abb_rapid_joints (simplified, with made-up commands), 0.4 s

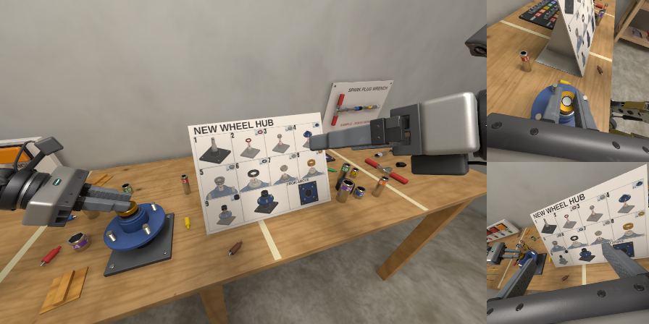R joints 71 58 -31 140 -97 73 50, 374 -106 1164, 61 63 -48, 60 -76 -25, 110. L joints 102 111 -99 127 -54 54 -51, 341 311 1008, 47 -66 -59, -82 -57 -1, 20. Torso joints 380. Base. Camera 126 12 1274, 83 12 -54, 14 -99 0
T_ROB_R: MoveAbsJ [70.8,57.6,-31.3,139.9,-97.3,73.3,50.0], v10, fine, tool0;
T_ROB_R: g_MoveTo 110.0;
T_ROB_L: MoveAbsJ [102.0,111.2,-99.4,126.7,-53.7,54.4,-51.2], v10, fine, tool0;
T_ROB_L: g_MoveTo 20.4;
Set_torso [379.6];
Set_base [0.0,0.0,0.0];

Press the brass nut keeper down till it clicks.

T_ROB_R: MoveAbsJ [71.3,57.2,-31.5,139.5,-97.2,73.6,50.1], v10, fine, tool0;
T_ROB_L: MoveAbsJ [101.3,110.6,-99.2,126.8,-54.7,54.9,-50.0], v20, fine, tool0;
Set_torso [378.2];
